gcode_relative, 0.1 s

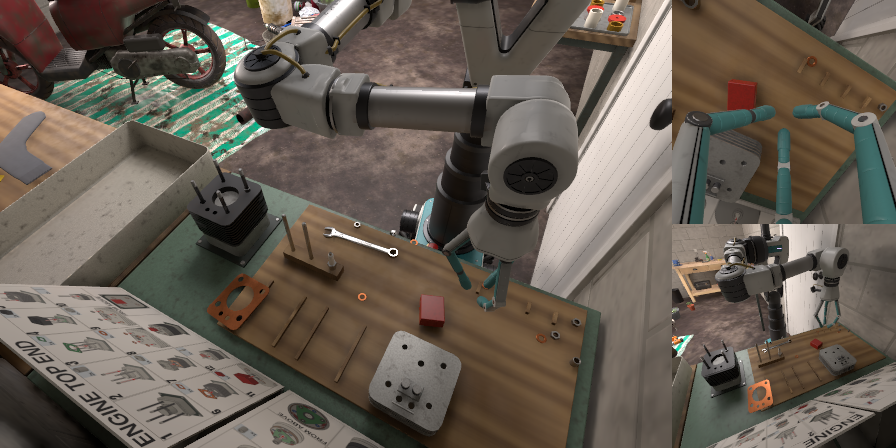R 506 28 111, -2 4 -100, 20 98 4, 23, tips 0 -18 200, 16 9 199, -15 9 200. Base. Camera 846 -64 662, -57 -25 -78, -32 94 -7

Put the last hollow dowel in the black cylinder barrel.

G91 G1 X4.5 Y22.5 Z-5.1 A0.6 B0.0 C0.7 S23.4
